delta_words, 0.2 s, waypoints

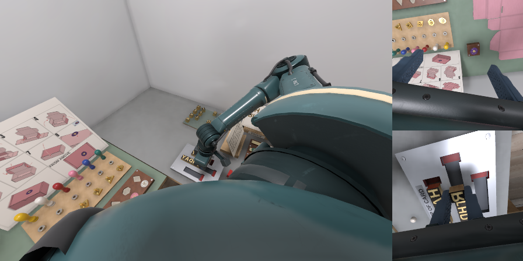R 37 535 265, 0 100 1, -47 0 -88, 23. L -561 193 -31, 0 100 0, -75 0 -66, 110. Base. Head -41 49. Camera 593, 0 75 66, 100 0 0

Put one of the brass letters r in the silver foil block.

R left 2 down 6 away 2 tipnear 3 tipleft 1 close 23 L right 0 B500500500
